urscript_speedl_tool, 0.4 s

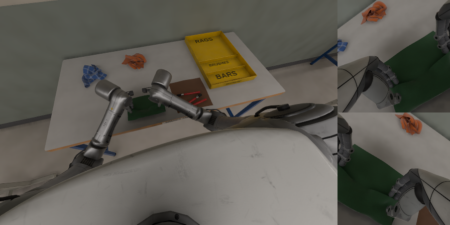R -65 620 367, 2 92 -38, -22 38 90, 22, tips 15 31 134, 25 70 136, 7 70 135, -12 70 132. L -235 621 324, 16 92 -35, 23 -38 -90, 22, tips 15 -32 134, 25 -70 135, 7 -70 135, -11 -70 131. Base. Camera 1462, 0 90 44, 100 0 0

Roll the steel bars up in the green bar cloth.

speedl(in_tool([0.002, -0.025, -0.039, -0.37, 0.00, -0.04]), a=5) # right
rq_move(200) # right
set_thumb([0.000, 0.000, 0.000]) # right
set_index([0.000, 0.000, 0.000]) # right
set_middle([0.000, 0.000, 0.000]) # right
set_ring([0.000, 0.000, 0.000]) # right
speedl(in_tool([0.003, 0.026, -0.041, 0.37, 0.00, 0.02]), a=5) # left
rq_move(200) # left
set_thumb([0.000, 0.000, 0.000]) # left
set_index([0.000, 0.000, 0.000]) # left
set_middle([0.000, 0.000, 0.000]) # left
set_ring([0.000, 0.000, 0.000]) # left
set_base([0.000, 0.000, 0.000])
